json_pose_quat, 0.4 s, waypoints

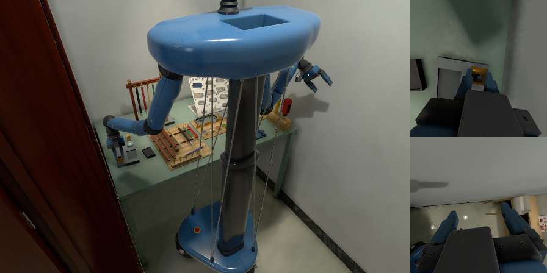R -3 -636 1222, -61 -47 -64, -71 -3 70, 94. L 404 479 865, -26 4 -96, 15 99 0, 27. Base. Camera -793 554 1851, 69 -38 -61, -49 -87 -1
{"right": {"position": [-0.003, -0.636, 1.222], "rotation": [0.411, 0.710, -0.563, -0.104], "gripper": 0.094}, "left": {"position": [0.404, 0.479, 0.865], "rotation": [0.132, -0.076, -0.988, -0.009], "gripper": 0.027}, "base": [0.000, 0.000, 0.000]}

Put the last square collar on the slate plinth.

{"left": {"position": [0.404, 0.479, 0.854], "rotation": [0.132, -0.074, -0.988, -0.010], "gripper": 0.000}}
